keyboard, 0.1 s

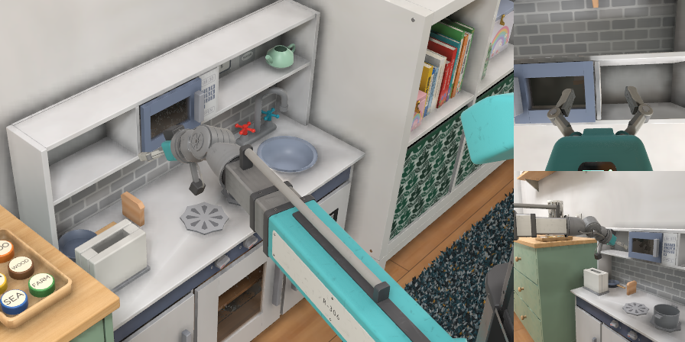R -158 1071 1460, -63 51 58, -67 1 -74, 70. Camera 1326, 3 61 79, 100 -5 0

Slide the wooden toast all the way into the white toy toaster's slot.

> f10
